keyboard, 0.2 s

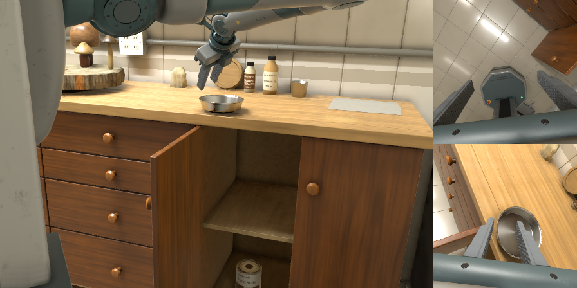R -24 180 1235, -21 71 67, 73 -35 59, 44. L -481 8 937, 0 100 0, 89 0 45, 128. Camera 1189, 1 30 96, 100 -2 0

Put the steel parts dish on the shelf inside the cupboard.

R> a5 f24 w9
